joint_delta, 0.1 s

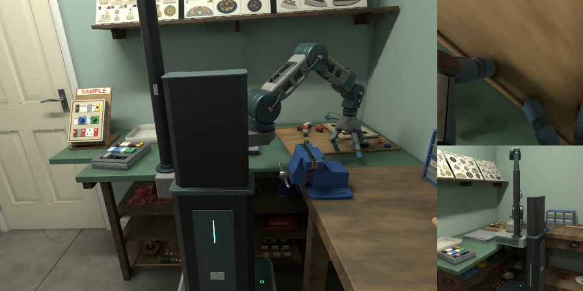R joints 75 -13 46 85 0 49 21, 318 -559 24, 0 0 -100, 13 -99 0, 53, tips 0 -36 157, 124 0 138, 0 36 157, -123 0 139. Torso joints 579. Base. Camera -894 -99 539, 92 10 -37, 8 -100 -6

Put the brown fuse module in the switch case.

R516505487524500489484501t500500500i500500500m500501500r500500500 B500500500
